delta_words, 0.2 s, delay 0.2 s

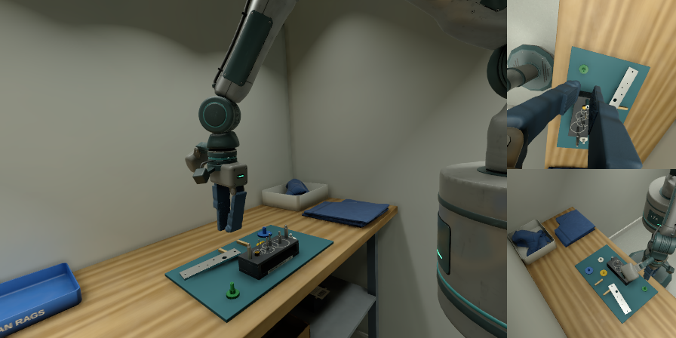R -80 195 547, -6 100 7, -67 -9 74, 20. Base. Camera 370, -1 13 99, 100 8 0

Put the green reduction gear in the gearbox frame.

R down 38 B500500500
